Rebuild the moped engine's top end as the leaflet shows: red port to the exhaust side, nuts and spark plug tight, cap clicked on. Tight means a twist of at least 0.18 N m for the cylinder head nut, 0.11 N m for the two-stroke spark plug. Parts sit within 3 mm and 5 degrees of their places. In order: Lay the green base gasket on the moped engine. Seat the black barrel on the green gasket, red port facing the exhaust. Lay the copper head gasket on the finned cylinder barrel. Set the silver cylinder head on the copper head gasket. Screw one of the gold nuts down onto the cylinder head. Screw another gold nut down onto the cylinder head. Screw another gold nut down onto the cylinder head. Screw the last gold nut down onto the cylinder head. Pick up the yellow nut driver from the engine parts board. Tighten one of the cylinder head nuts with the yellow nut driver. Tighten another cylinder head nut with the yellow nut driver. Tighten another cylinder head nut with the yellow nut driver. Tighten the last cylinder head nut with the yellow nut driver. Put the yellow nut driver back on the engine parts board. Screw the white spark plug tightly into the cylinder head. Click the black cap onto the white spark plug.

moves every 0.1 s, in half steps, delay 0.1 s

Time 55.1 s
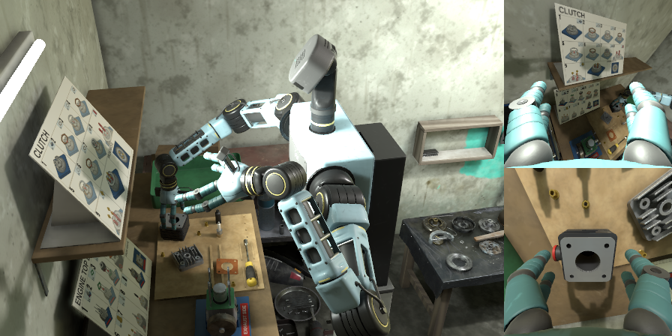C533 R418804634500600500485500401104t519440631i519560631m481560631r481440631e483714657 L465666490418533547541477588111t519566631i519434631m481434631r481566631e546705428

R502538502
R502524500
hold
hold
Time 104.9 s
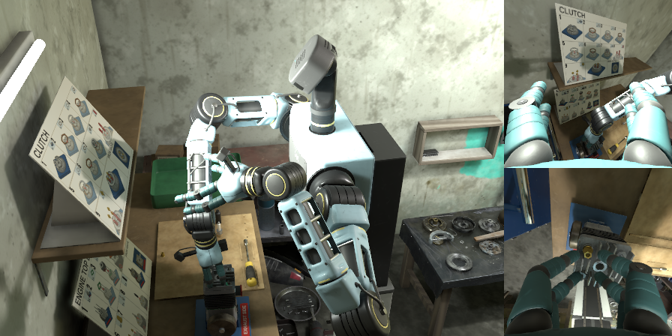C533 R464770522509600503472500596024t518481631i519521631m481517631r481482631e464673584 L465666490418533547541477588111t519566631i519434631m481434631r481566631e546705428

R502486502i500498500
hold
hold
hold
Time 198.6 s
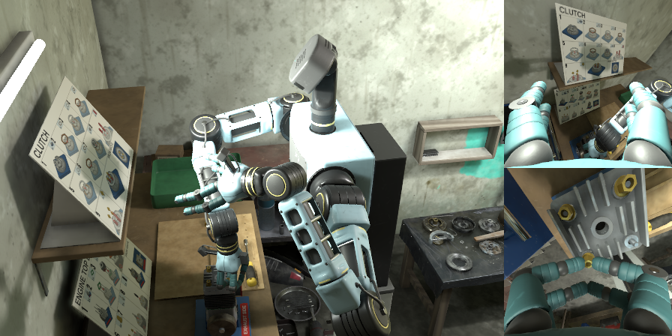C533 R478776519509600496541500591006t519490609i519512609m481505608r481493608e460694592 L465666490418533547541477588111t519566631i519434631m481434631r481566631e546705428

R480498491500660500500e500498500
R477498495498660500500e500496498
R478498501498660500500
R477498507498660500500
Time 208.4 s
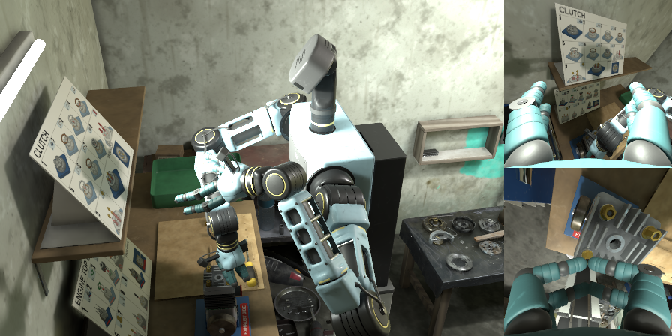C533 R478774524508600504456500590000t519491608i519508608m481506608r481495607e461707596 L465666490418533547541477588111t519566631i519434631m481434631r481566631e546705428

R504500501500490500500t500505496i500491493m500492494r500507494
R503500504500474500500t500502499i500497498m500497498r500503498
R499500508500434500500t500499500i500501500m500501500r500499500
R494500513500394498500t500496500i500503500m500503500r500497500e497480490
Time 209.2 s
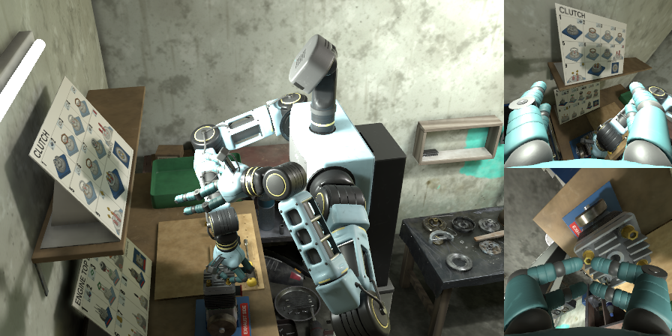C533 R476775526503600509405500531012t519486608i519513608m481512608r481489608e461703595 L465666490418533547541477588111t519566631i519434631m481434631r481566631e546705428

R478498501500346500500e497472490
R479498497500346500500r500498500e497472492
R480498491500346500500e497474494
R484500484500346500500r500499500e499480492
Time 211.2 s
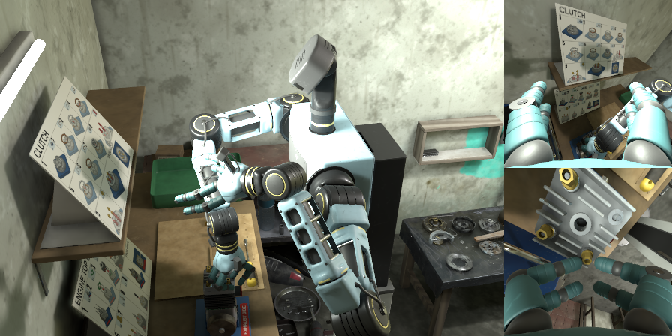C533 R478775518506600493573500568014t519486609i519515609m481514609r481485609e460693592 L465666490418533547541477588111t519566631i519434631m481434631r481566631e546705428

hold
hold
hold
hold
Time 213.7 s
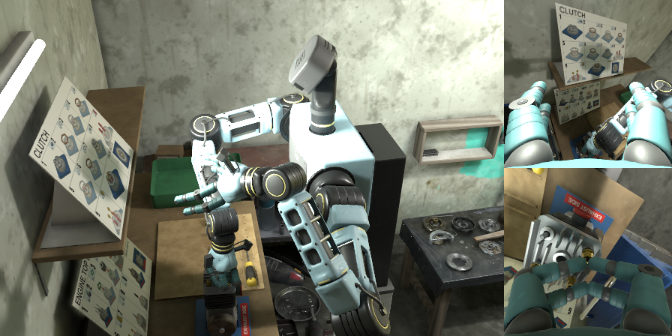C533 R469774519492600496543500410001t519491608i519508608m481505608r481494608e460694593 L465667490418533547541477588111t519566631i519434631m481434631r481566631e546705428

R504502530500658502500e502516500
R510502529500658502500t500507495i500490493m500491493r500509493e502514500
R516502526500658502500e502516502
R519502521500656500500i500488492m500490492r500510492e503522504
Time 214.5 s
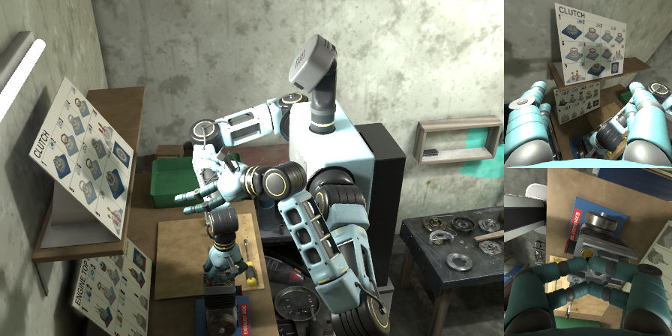C533 R472774527498600509403500474000t519491608i519508608m481505608r481495608e460699594 L465666490418533547541477588111t519566631i519434631m481434631r481566631e546705428

R528502496502658500500
R527502490502658500500
R522502485500656500500e505526507
R518502485500630500500
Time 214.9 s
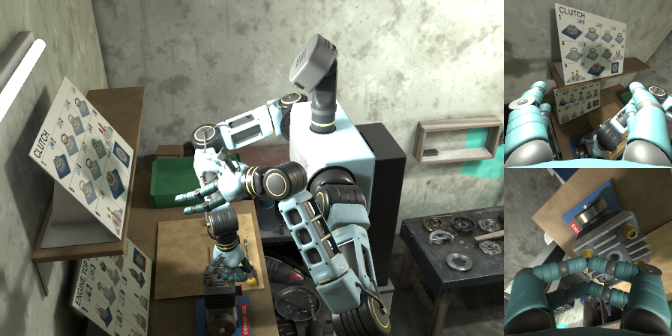C533 R477774526505600508419500558000t519491608i519508609m481505608r481495608e461704595 L466666490418533547541477588111t519566631i519434631m481434631r481566631e546705428

R510502488500584500500
Rt500508494
hold
R500502500500504498500
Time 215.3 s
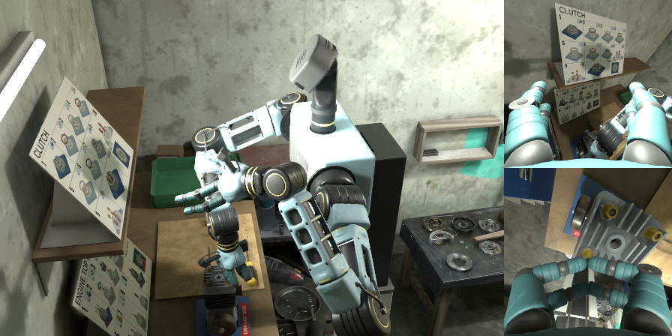C533 R479774524508600505454499589000t519491608i519508609m481505608r481495608e461706596 L465666490418533547541477588111t519566631i519434631m481434631r481566631e546705428

hold
hold
R500502500500492500500t500506495i500491494m500492494r500507494
R498500502500476500500t500502498i500497498m500497498r500503498
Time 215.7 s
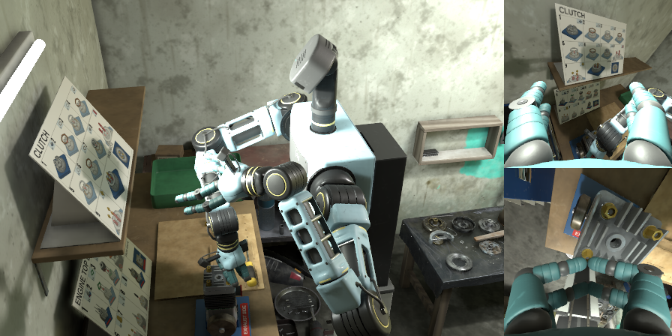C533 R479774524508600505454500589000t519491608i519508609m481505608r481495608e461707596 L466666490418533547541477588111t519566631i519434631m481434631r481566631e546705428

R493500507500436500500t500499500i500501500m500501500r500499500
R488500512500396498500t500496500i500503500m500503500r500497500
R484500512500364498500t500494500i500506500m500505499r500495499e495476495
R482500513500352500500t500495501i500507501m500507500r500493500e495472493
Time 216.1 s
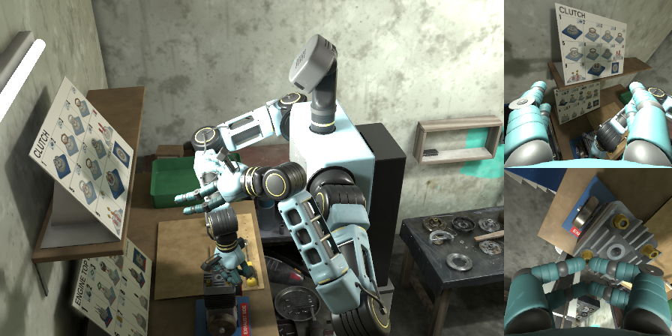C533 R477774525506600507425500566004t519489608i519509608m481508608r481492608e461706596 L465666490418533547541477588111t519566631i519434631m481434631r481566631e546705428

R479500511500348500500t500498501r500494501e495470493
R479500505500346500500i500502500m500504501e497476492
R478500501500346500500e497474492
R477498495500346500500e497476494
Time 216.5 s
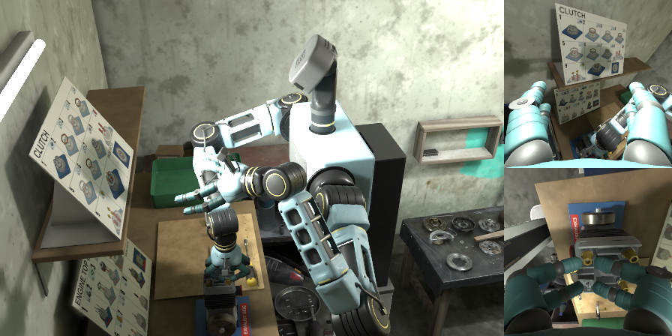C533 R473775526499600509401500487013t519486609i519515609m481514608r481486608e460701594 L465666490418533547541477588111t519566631i519434631m481434631r481566631e546705428

R480498489500346500500e499478490
R484498484500346500500e499480492
R489500481500346500500e499482494
R493500481500346500500e499482494
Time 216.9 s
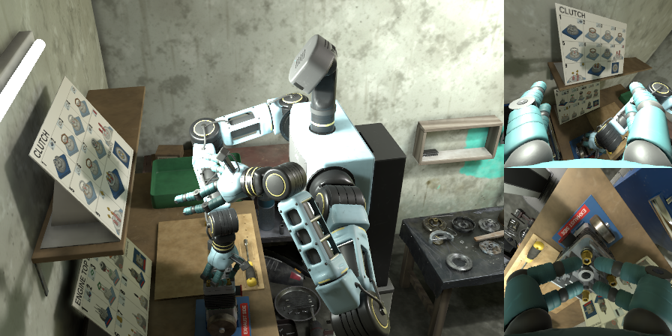C533 R470775524492600505445500416013t519486609i519515609m481514609r481486609e460698593 L465666490418533547541477588111t519566631i519434631m481434631r481566631e546705428

R499498478500348500500e499486496
R503498477500348500500e500490498
R509498478498346500500e500492498
R511500480498346500500e500490498
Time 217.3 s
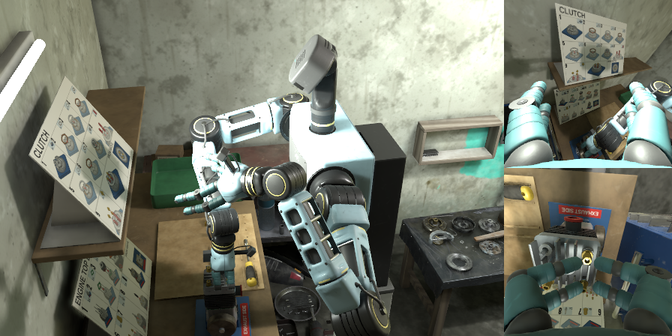C533 R469775520491600498528500404013t519486609i519515609m481514609r481486609e460695593 L465666490418533547541477588111t519566631i519434631m481434631r481566631e546705428

R518500483498346500500e500492498
R521500489500346500500e500492498
R525500492500346500500e500498500
R526498498500346500500e500500500
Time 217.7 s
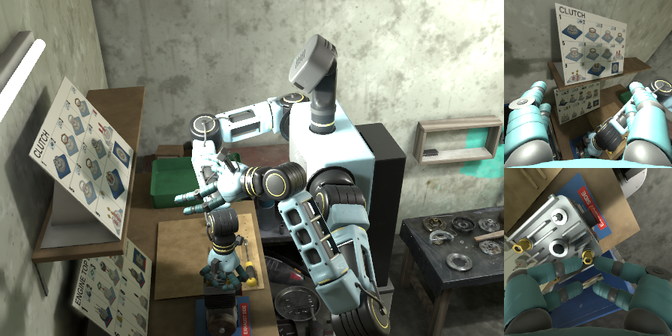C533 R472775517496600492591500459013t519486609i519515609m481514609r481486609e460694592 L465666490418533547541477588111t519566631i519434631m481434631r481566631e546705428

R527498502498348500500e500498500
R525498508498348500500
R524500513498346500500
R521500517500354500500
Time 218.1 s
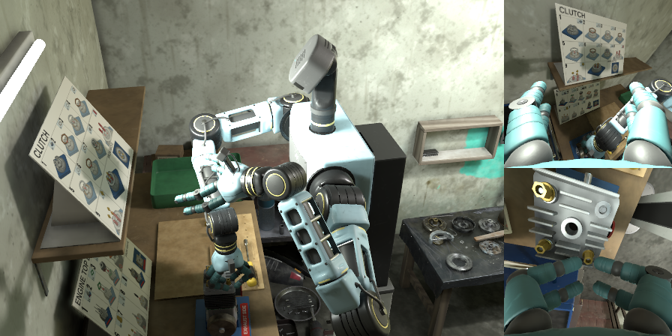C533 R476775517504600491591500542013t519486609i519515609m481514609r481486609e460693592 L465666490418533547541477588111t519566631i519434631m481434631r481566631e546705428

R514500514500394500500
R509500509500440500500
hold
hold
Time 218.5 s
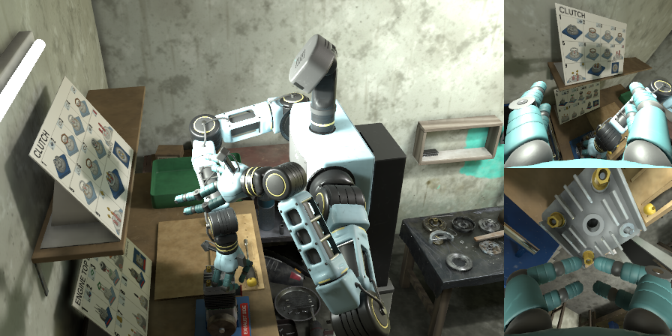C533 R478775519508600495554500584013t519486609i519515609m481514609r481486609e460694592 L465666490418533547541477588111t519566631i519434631m481434631r481566631e546705428

hold
hold
Rt500505500i500495501m500495501r500505501
hold
Rt500505500i500495500m500495500r500505500
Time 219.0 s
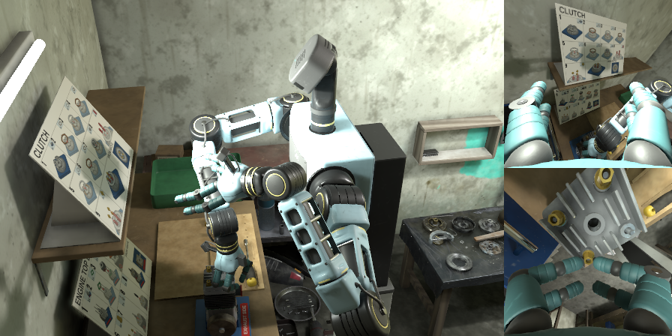C533 R478775519508600495553500585007t519489609i519512609m481511609r481489609e460694592 L465666490418533547541477588111t519566631i519434631m481434631r481566631e546705428

Rt500503500i500500499m500495500r500505500
Rt500500499m500495500r500505500
Rt500502498i500497498m500498498r500502498
Rt500503498i500494497m500497497r500503497
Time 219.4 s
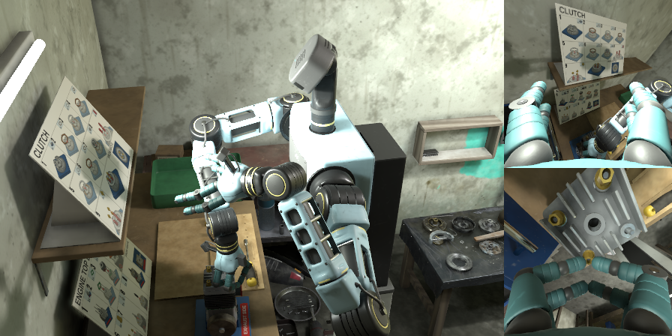C533 R478775519508600495553500585006t519490609i519512609m481507610r481493609e460694592 L465666490418533547541477588111t519566631i519434631m481434631r481566631e546705428

hold
R498498500500526500500e500492498
R493500495500572500500t500502499i500497499
R487500492500616500500
R482500490500644500500
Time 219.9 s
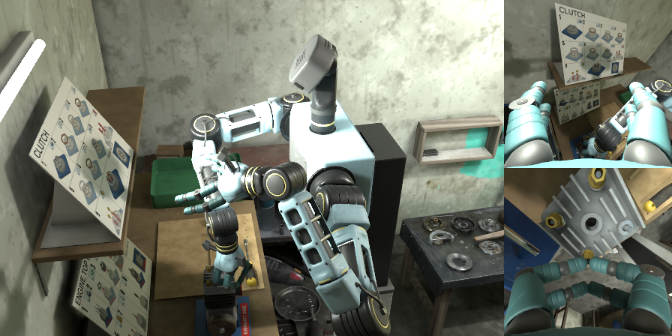C533 R477775518507600494569500572001t519492608i519509608m481506608r481493608e460693592 L465666490418533547541477588111t519566631i519434631m481434631r481566631e546705428

R479500495498654500500e500500500
R478500499498656500500e500500500
R477500505498656500500e500500500
R477500509500656500500e501504496
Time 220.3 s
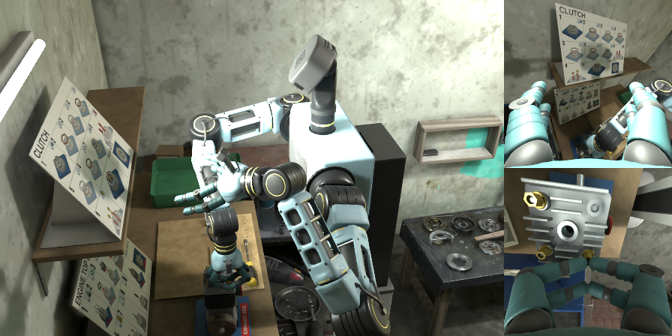C533 R474775517500600491600500496001t519492608i519509608m481506608r481493608e460693592 L465666490418533547541477588111t519566631i519434631m481434631r481566631e546705428

R480500515500658500500e501506496
R485500520500658502500e501504496
R487500524500658502500t500503499i500496498m500497498r500503498e500508502
R494500525500656502500e502510498
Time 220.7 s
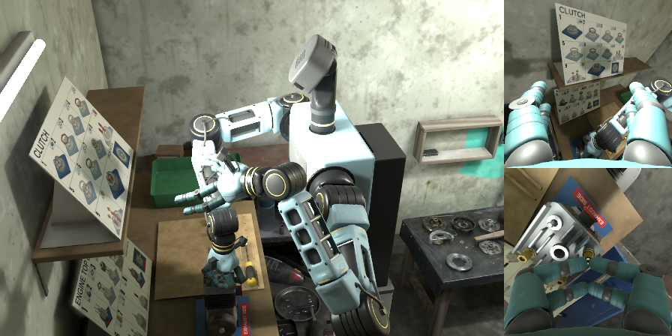C533 R470775518493600494569500427001t519492608i519509608m481506608r481493608e460694592 L465666490418533547541477588111t519566631i519434631m481434631r481566631e546705428

R498502527500656500500t500504498i500495497m500496497r500504497e501514504
R504502528500656500500t500504497i500494496m500495496r500505496e501514504
R508502527500656500500
R514502524500656502500t500505497i500492496m500494496r500506496
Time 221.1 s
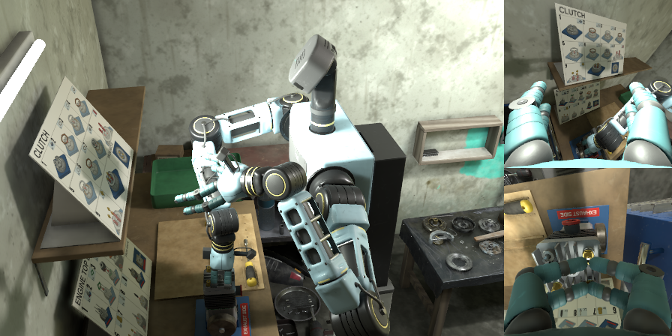C533 R469775523491600502477500403001t519492608i519509608m481506607r481494607e460696593 L465666490418533547541477588111t519566631i519434631m481434631r481566631e546705428

R517502522500656502500
R523502517500658502500t500506496i500491494m500493495r500507495e503524506
R524502513500658500500e503520504
R527502508502658500500t500507495i500490493m500492494r500508494
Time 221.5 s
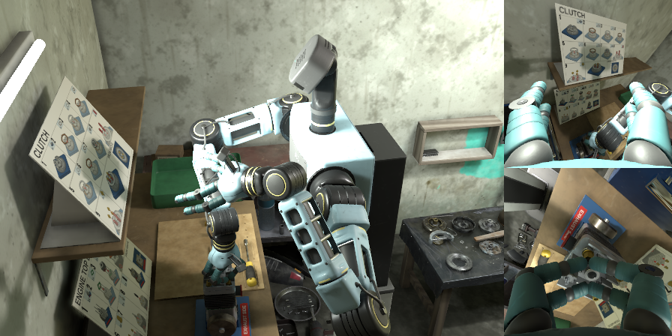C533 R471775526495600508416500446001t519492609i519509609m481506607r481494607e460699594 L465666490418533547541477588111t519566631i519434631m481434631r481566631e546705428

R527502502502656500500
R526502496502656500500t500508494i500489492m500491493r500509493
R525502492500656500500e505528505
R522502487500656500500e505526507
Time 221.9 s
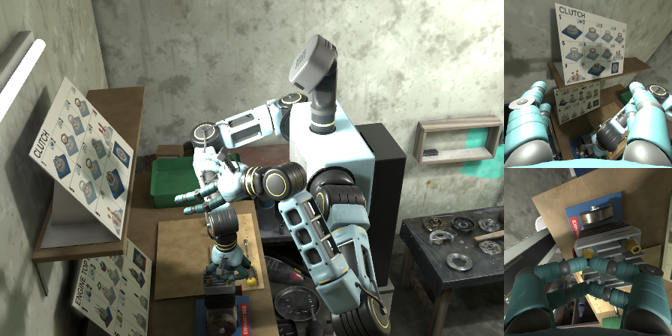C533 R475775526503600509405500530001t519492609i519509609m481505607r481495607e461703595 L465666490418533547541477588111t519566631i519434631m481434631r481566631e546705428

R516502488500630500500e505520505
R511502492500584498500
hold
hold
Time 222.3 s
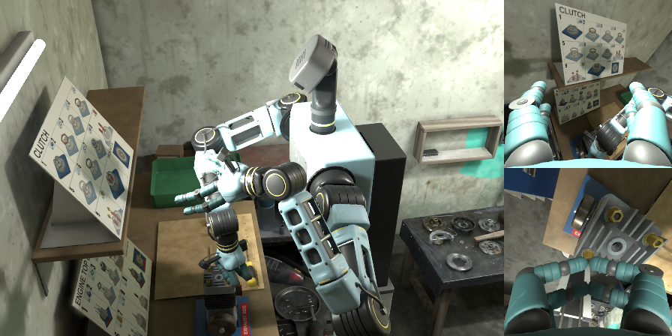C533 R478775524508600505453500588000t519492609i519509609m481505607r481495607e461706596 L465666490418533547541477588111t519566631i519434631m481434631r481566631e546705428

R503502504500504500500
hold
hold
hold
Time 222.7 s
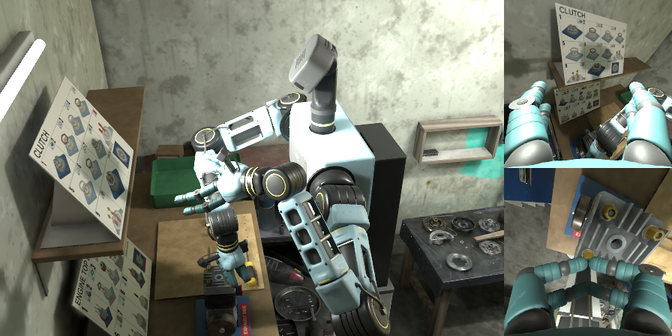C533 R478775524508600504456500590000t519492609i519509609m481505607r481495607e461706596 L465666490418533547541477588111t519566631i519434631m481434631r481566631e546705428

R501500506500490500500t500506496i500491494m500493495r500507495
R501500508500474500500t500502498i500497498m500497498r500503498
R496500513500434500500t500499500i500501500m500501500r500499500
R490500518500394500500t500497500i500504500m500503500r500497500
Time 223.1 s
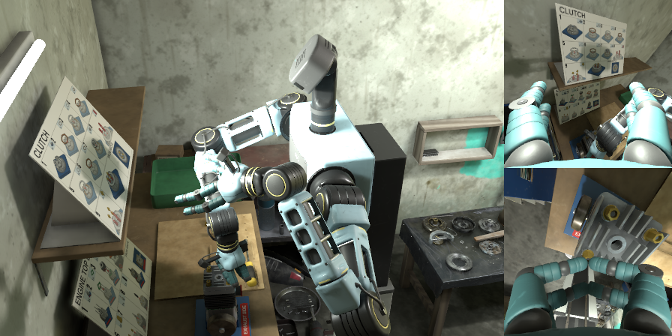C533 R478775524508600505449500586001t519492608i519509608m481506608r481494608e461706596 L465666490418533547541477588111t519566631i519434631m481434631r481566631e546705428

R484500518500364498500t500494500i500506500m500505499r500495499e495476493
R482500515500352498500t500493500i500506500m500506500r500494500e495472491
R477498509500348500500i500503500m500506501r500494501e496472486
R476498503500346500500t500499501e497474490
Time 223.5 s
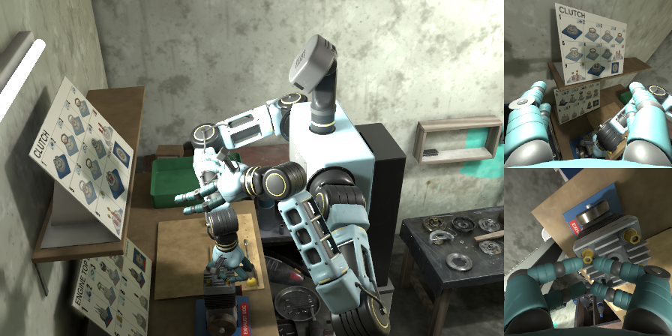C533 R476775527503600509405500531013t519486608i519514608m481511608r481489607e461703595 L465666490418533547541477588111t519566631i519434631m481434631r481566631e546705428

R478498499500346500500r500498501e498476488
R479500495500346500500r500499501e499476490
R480500489500346500500m500501501
R484498486500346500500
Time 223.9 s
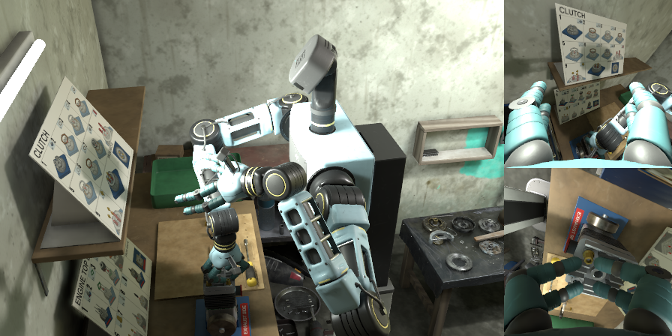C533 R471775526495600508415500447013t519485609i519514609m481514608r481486609e460699594 L465666490418533547541477588111t519566631i519434631m481434631r481566631e546705428

R487498482500346500500
R493498479500346500500e499482494
R499500478498346500500i500500501e499482494
R503500477498346500500e499482494
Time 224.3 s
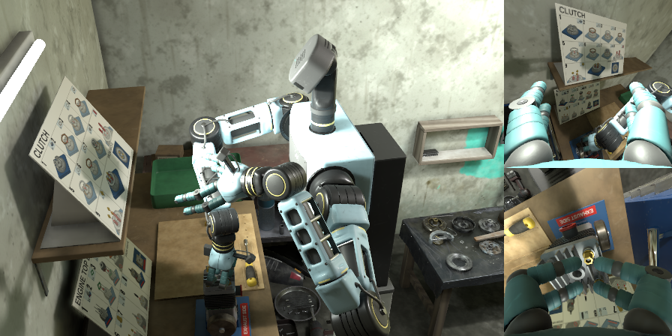C533 R469775522491600502485500401013t519485609i519514609m481514609r481486609e460696593 L465666490418533547541477588111t519566631i519434631m481434631r481566631e546705428

R509500478498346500500
R513498480498346500500
R518498485500346500500
R521498489500346502500e501494494
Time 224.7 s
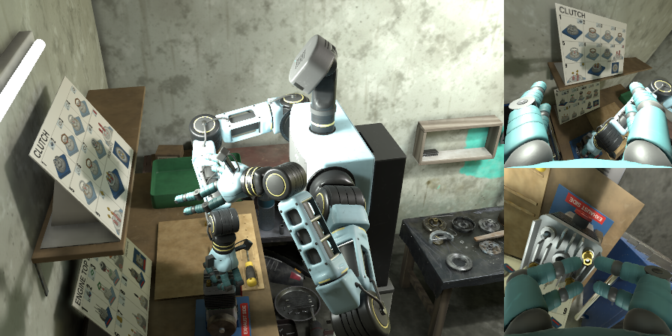C533 R471775518494600493573500432013t519485609i519515609m481514609r481486609e460694593 L465666490418533547541477588111t519566631i519434631m481434631r481566631e546705428

R523500493500346502500e501492494
R526500496498346500500e500496500
R527500502500346500500e500498500
R525498508500346500500
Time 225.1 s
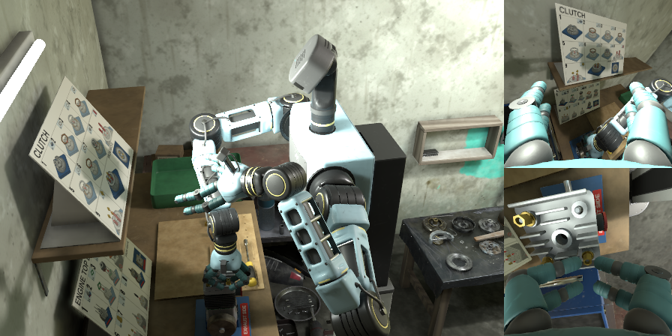C533 R474775517500600491600500501013t519485609i519515609m481514609r481486609e460693592 L465666490418533547541477588111t519566631i519434631m481434631r481566631e546705428

R524498513500346500500
R521498517500354498500
R514500514500394498500e500498500
R509500509498440500500
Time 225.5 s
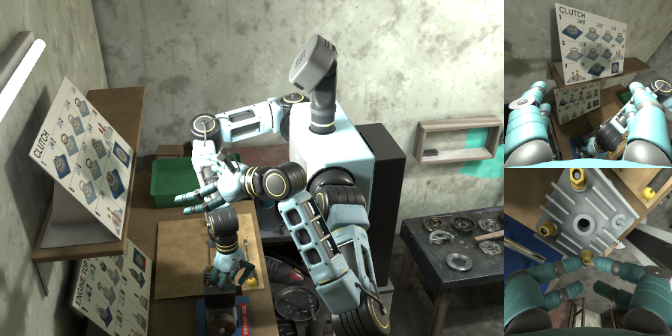C533 R478775519507600494566500575013t519485609i519515609m481514609r481486609e460693592 L465666490418533547541477588111t519566631i519434631m481434631r481566631e546705428

R505500505
R503500504500492500500
R502500502500498500500
hold
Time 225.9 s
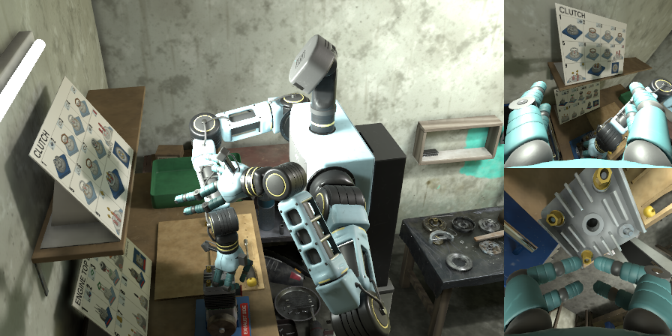C533 R478775519508600495552500585013t519485609i519515609m481514609r481486609e460693592 L465666490418533547541477588111t519566631i519434631m481434631r481566631e546705428

R502498502
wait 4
Rt500505500i500495500m500495500r500505500
hold
Rt500505500i500495500m500495500r500505500
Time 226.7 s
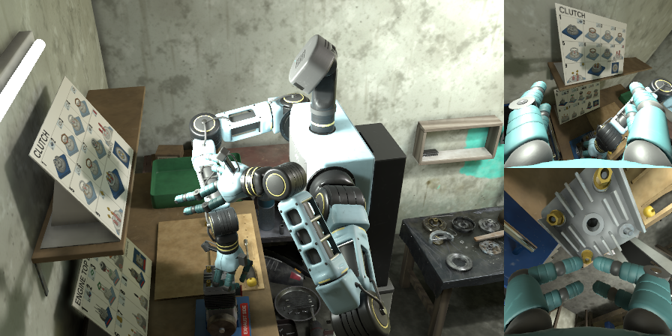C533 R478775519508600495552500585009t519488609i519513609m481513609r481488609e460693592 L465666490418533547541477588111t519566631i519434631m481434631r481566631e546705428

Rt500500499i500495500m500495500r500505500
R503498504i500500499m500495500r500505500
Rt500501499i500499499m500497500r500503500
Rt500504498i500496496m500497497r500502497
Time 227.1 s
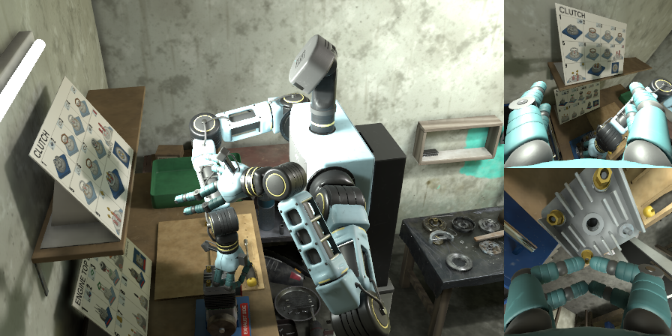C533 R478775519508600495552500585005t519489609i519510610m481507609r481493609e460693592 L465666490418533547541477588111t519566631i519434631m481434631r481566631e546705428

Ri500495497r500502497
R500500498500526500500t500503499
R493500493500570500500t500503499
R488502490500612500500i500496498m500497498r500503498
R482502490500636500500t500504498i500495497e500498500
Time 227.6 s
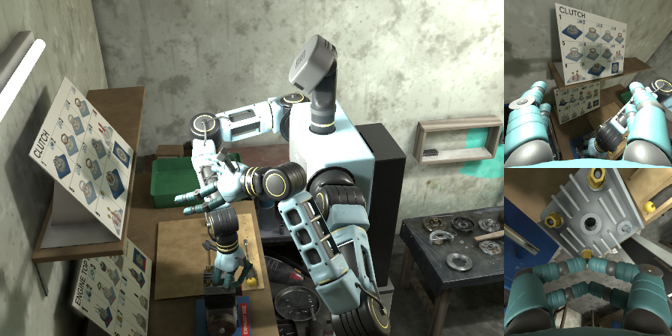C533 R478775519507600494563500578001t519491608i519508608m481506608r481494608e460693592 L465666490418533547541477588111t519566631i519434631m481434631r481566631e546705428

R479502493500646500500i500494496m500496497r500504497
R477502497500648500500
R476502503498650500500t500505497i500493495m500495496r500505496
R477502509498650500500e500502500
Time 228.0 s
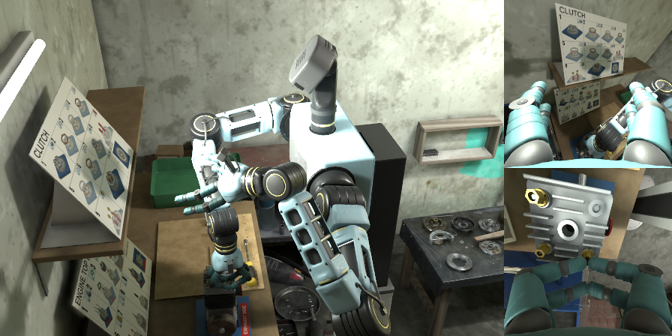C533 R475775517501600491599500512001t519491608i519508608m481506608r481494607e460693592 L465666490418533547541477588111t519566631i519434631m481434631r481566631e546705428

R480502513498650500500i500492495m500494496r500506496
R483502519500650500500t500506496i500491494m500493495r500507495
R487502522500650500500
R490502526500650502500t500507495i500490493m500492494r500508495e502512498
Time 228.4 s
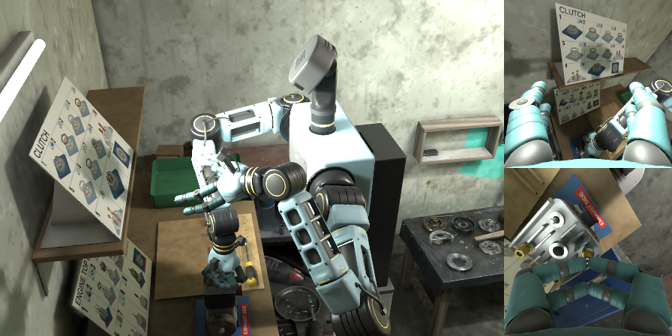C533 R471775518494600493575500434001t519491608i519508608m481506607r481494607e460693592 L465667490418533547541477588111t519566631i519434631m481434631r481566631e546705428

R496504527500650502500e502510498
R500504528500650502500i500489492r500508494e502510498
R506504527500650500500t500508494i500488491m500491493r500509493e502516500
R510504527500650500500e502518500
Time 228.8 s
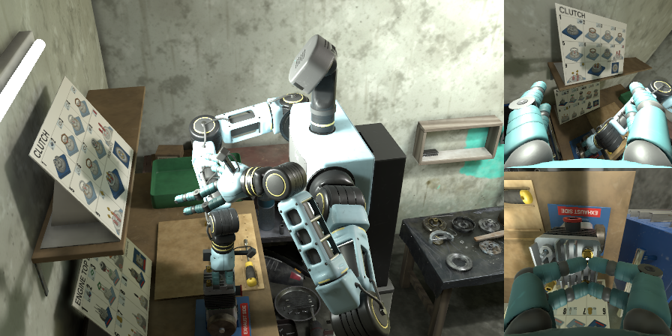C533 R469775521491600500501500400000t519491608i519508608m481506607r481495607e460695593 L465666490418533547541477588111t519566631i519434631m481434631r481566631e546705428

R516504524500650500500i500487490m500490492r500510492
R519504521500650502500
R523504517502650500500t500509493i500486489m500489491r500511491
R526504512502650500500e504526501
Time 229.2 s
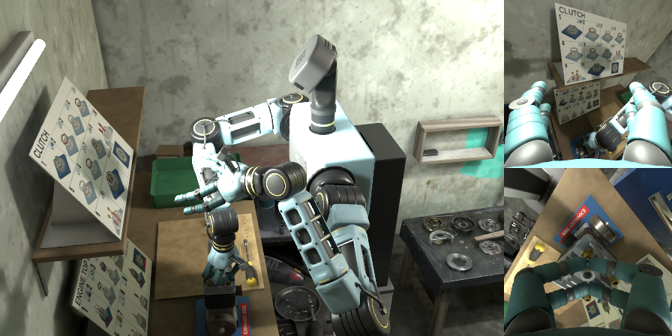C533 R470775525494600507426500432000t519491608i519508608m481505607r481495607e460698594 L465666490418533547541477588111t519566631i519434631m481434631r481566631e546705428

R523504509502626500500t500510492i500485488m500488490r500512490e503516504
R517504506502580500500e502510500
Ri500484487m500487489r500512489
Rt500511491i500484486m500487488r500513488
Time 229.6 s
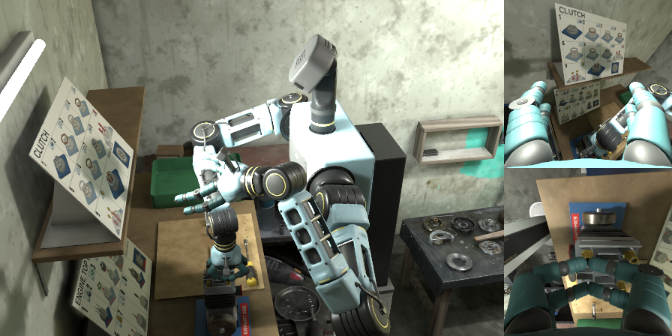C533 R474775527500600509400500497000t519491608i519508608m481505607r481495607e460701594 L465666490418533547541477588111t519566631i519434631m481434631r481566631e546705428

R505504503500504500500
Rt500512490i500483485m500486487r500514487
hold
Ri500482484m500485486
